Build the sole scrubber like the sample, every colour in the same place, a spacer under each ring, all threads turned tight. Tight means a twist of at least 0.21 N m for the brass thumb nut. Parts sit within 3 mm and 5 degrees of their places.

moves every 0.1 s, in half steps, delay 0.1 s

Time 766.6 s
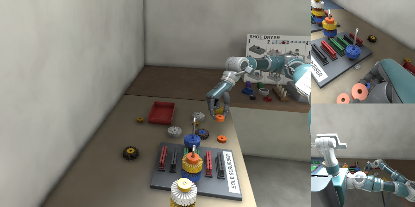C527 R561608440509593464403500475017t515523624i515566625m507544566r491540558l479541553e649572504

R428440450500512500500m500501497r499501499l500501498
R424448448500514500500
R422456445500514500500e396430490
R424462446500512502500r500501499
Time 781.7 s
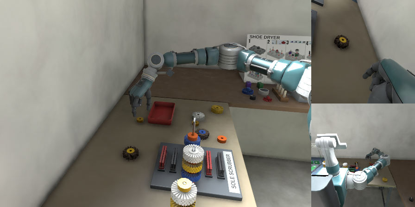C527 R485619462502600497432499427043t515507624i515587626m506543574r490540566l478539560e580563487

R474516552506490503500
R487508528
hold
R502500498
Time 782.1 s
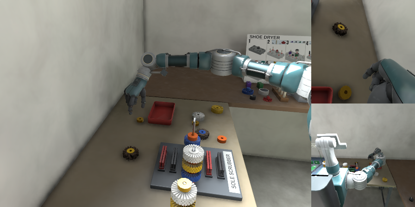C527 R479621472501600500437500423043t515507624i515587626m506543574r490540566l478539560e572567479

hold
R502502498t500503500i500498500
R512514492t500505500i500496500
R519528487500500502500t500505500i500496500
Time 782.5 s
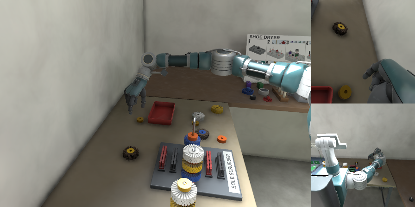C527 R480622472500600501437501423041t515508624i515586626m506543574r490540566l478539560e572567479

R520538489t500505500i500496500
R516540493i500496500
R509538494t500503500i500496500e506508503
R503530494t500503500i500495500
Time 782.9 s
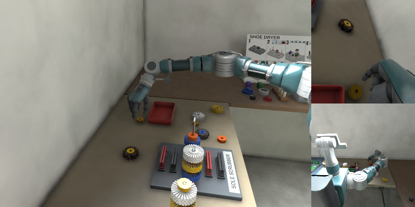C527 R483630470500600500437500423033t515514624i515580626m506543574r490540566l478539560e576570483

R503518496t500504500i500495500
R502512498t500504500i500495500
Rt501504500i500494500
Rt500504500i500494500
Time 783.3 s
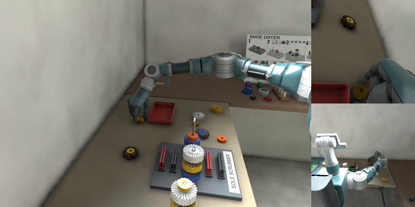C527 R483633470500600500437500423026t515518624i515574626m506543574r490540566l478539560e576571483

Rt500504500i500494500
Rt500504500i500494500
Rt500504500i500494500
Rt500504500i500494500
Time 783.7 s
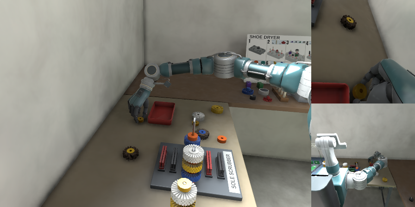C527 R483633470500600500437500423017t515523624i515566626m506543574r490540566l478539560e576572483

Rt500504500i500498499
Rt500504499i500494498l500500499
Rt500509498i501490497m500500497r500500497l501501498
Rt501513497i502486496l501501497
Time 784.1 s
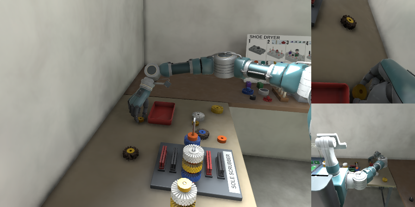C527 R483633470500600500437500423015t515524624i515565625m507543573r490540565l479539559e576572483

Rm500500497r500500497
Rt501513497i502487496m500500497r500500497l501500497
Rm500500497r500500497
R503498496m500500497r500500497l500500498
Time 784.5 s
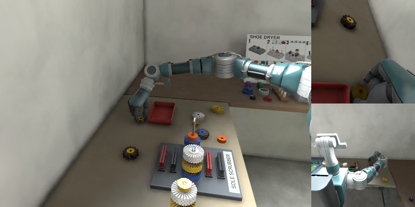C527 R483633470500600500437500423014t515524624i515564625m507544569r490540561l479539555e576572483

Rm500500497r500500497l500500498
hold
Rm500500497r500501498l500501498
hold
R500490498
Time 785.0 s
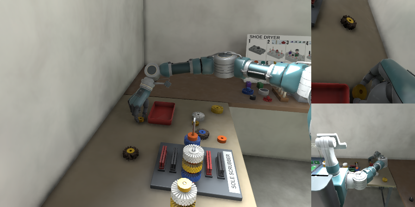C527 R483633470500600500437500423014t515524624i515564625m507544566r491540558l479540553e576571483

R502474498t501513497m500501498r499501499l500501499
R502456498
R502444498
R503442496r500501499l500501499
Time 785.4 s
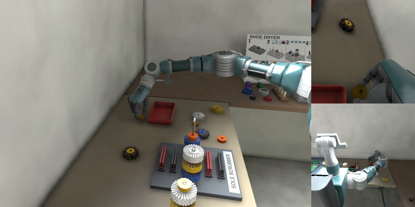C527 R483627470499600500437500423015t515524624i515564625m507545563r490541557l478541552e577568484

R503452496
R502470498
R500486498
hold
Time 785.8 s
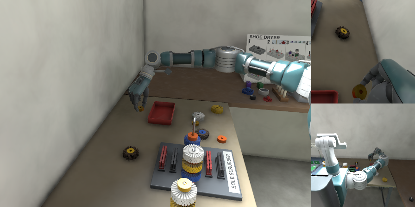C527 R483619470499600500437500423015t515524624i515564625m507545563r490542556l478542551e577565484

hold
hold
B497502500
B487507500
B474515500
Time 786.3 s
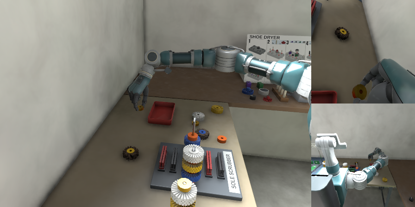C527 R483618469500600500437500423015t515524624i515564625m507545563r490542556l478542551e579565483

B461523500
R507496495 B452528500
B448530501
B450529501
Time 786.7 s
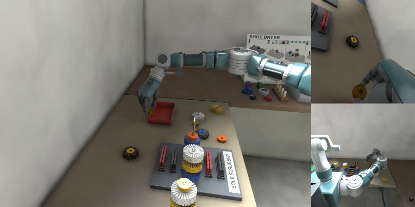C527 R497618459500600500437500423015t515524624i515564625m507545563r490542556l478542551e591565474

B455526500
B464520500
B476513500
B490506500
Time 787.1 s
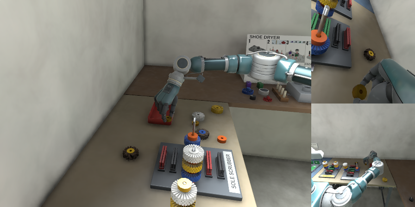C527 R515618445499600500437500423015t515524624i515564625m507545563r490542556l478542551e608565460

hold
hold
hold
hold
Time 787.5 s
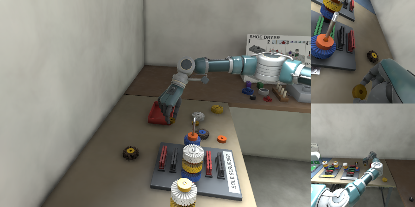C527 R516619444500600500437500423015t515524624i515564625m507545563r490542556l478542551e611565458

hold
hold
hold
R505488474500498500500
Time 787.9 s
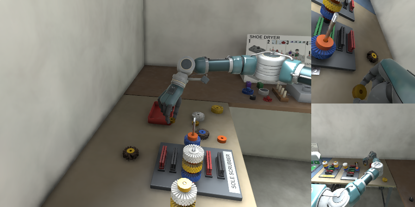C527 R517618444500600500437500423015t515524624i515564625m507545563r490542556l478542551e611565458

R509476451500494500500
R511462429500492500500
R511456417500490500500
R512450409500490500500e496466491
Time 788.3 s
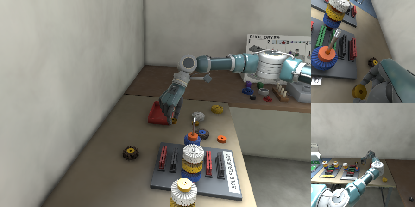C527 R518614435500600500439500420015t515524624i515564625m507545563r490542556l478542551e612563459

R512448409500490500500
R514446409500490500500
R512448409500490500500
R512450409500490498500
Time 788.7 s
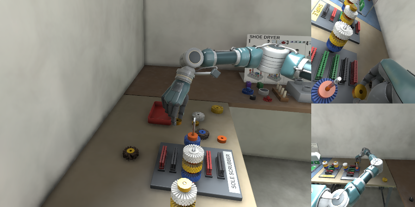C527 R520603416499600500446500416015t515524624i515564625m507545563r490542556l478542551e610557456

R512448409500488498500e483470473
R515452407500488500500e479466470
R515456405500490500500e479470468
R513470405498490500500e478480466
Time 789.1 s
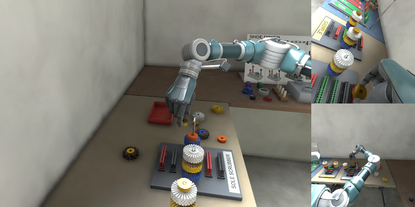C527 R523591395500600501453500412015t515524624i515564625m507545563r490542556l478542551e605549449

R511482406498490500500e476486463
R510500423500494500500
R508512445500496500500
R507512471
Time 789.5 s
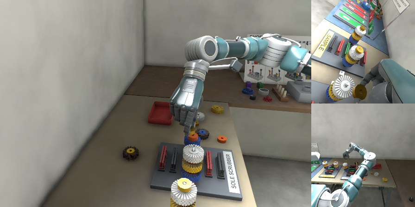C527 R525588379500600500458500409015t515524624i515564625m507545563r490542556l478542551e602547444

hold
hold
hold
hold
